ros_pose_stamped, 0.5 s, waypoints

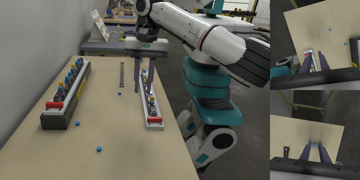R 377 -473 15, 0 0 -100, -100 -10 0, 31. L 355 339 187, 0 0 -100, 100 0 0, 29. Base. Camera 372 912 479, 1 -89 -46, -100 -4 5
right_pose: {position: {x: 0.3768, y: -0.4729, z: 0.0150}, orientation: {x: 0.740, y: -0.673, z: 0.000, w: 0.000}}
right_gripper: {position: 0.0312}
left_pose: {position: {x: 0.3546, y: 0.3393, z: 0.1865}, orientation: {x: -0.709, y: -0.706, z: -0.001, w: 0.002}}
left_gripper: {position: 0.0288}
base: {forward: 0.0000, left: 0.0000, turn_left: 0.000}

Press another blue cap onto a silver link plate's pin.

right_pose: {position: {x: 0.3768, y: -0.4729, z: 0.0156}, orientation: {x: 0.740, y: -0.673, z: 0.000, w: 0.000}}
right_gripper: {position: 0.0002}
left_pose: {position: {x: 0.3546, y: 0.3392, z: 0.1865}, orientation: {x: -0.709, y: -0.706, z: -0.001, w: 0.002}}
